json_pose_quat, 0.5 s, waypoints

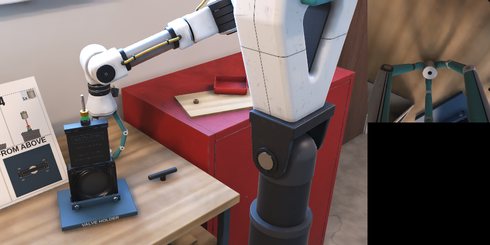R 580 31 20, 0 0 -100, -100 5 0, 26, tips 0 -18 199, 18 11 199, -17 10 199. Camera -363 602 691, 65 -61 -46, -69 -73 -1
{"arm": {"position": [0.580, 0.031, 0.020], "rotation": [0.001, -0.690, 0.723, 0.002], "gripper": 0.026, "thumb": [0.000, -0.018, 0.199], "index": [0.018, 0.011, 0.199], "middle": [-0.017, 0.010, 0.199]}}

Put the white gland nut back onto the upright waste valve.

{"arm": {"position": [0.579, 0.031, 0.068], "rotation": [0.001, -0.710, 0.704, 0.003], "gripper": 0.011, "thumb": [0.000, -0.004, 0.195], "index": [0.000, 0.000, 0.193], "middle": [0.001, -0.001, 0.193]}}
